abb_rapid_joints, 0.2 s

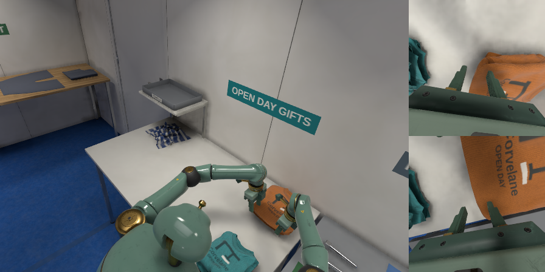R joints 121 12 -102 58 -99 96 -77, 676 -66 86, 5 17 -98, 100 2 5, 46. L joints 113 16 -84 62 129 -110 -5, 671 82 94, 6 -14 -99, 100 5 5, 46. Torso joints 151. Base. Camera -32 -299 997, 55 61 -56, 76 -64 5
T_ROB_R: MoveAbsJ [120.9,12.4,-101.6,57.6,-99.0,96.3,-77.4], vmax, fine, tool0;
T_ROB_R: g_MoveTo 46.4;
T_ROB_L: MoveAbsJ [113.5,15.5,-84.1,61.7,129.3,-110.0,-5.1], vmax, fine, tool0;
T_ROB_L: g_MoveTo 45.7;
Set_torso [151.3];
Set_base [0.0,0.0,0.0];

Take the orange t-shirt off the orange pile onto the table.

T_ROB_R: MoveAbsJ [120.2,12.4,-101.6,57.7,-99.2,95.5,-77.1], vmax, fine, tool0;
T_ROB_L: MoveAbsJ [112.5,15.0,-83.8,60.1,128.6,-109.4,-6.5], vmax, fine, tool0;
